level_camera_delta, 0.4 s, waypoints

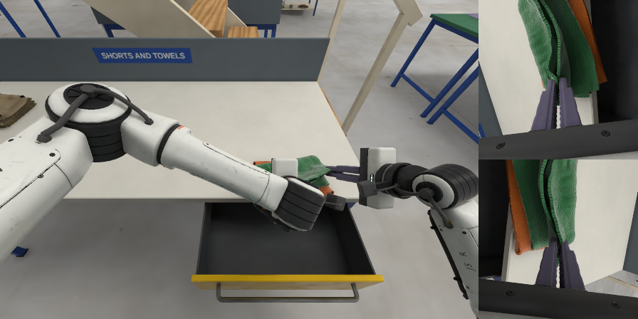R 269 450 342, -24 71 66, 0 -68 73, 5. L 99 450 309, 5 74 67, 0 67 -74, 6. Base. Head 0 49. Camera 1355, 0 76 65, 100 0 0

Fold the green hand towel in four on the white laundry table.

R500486506497500500495 L500487508497500500494 B500500500
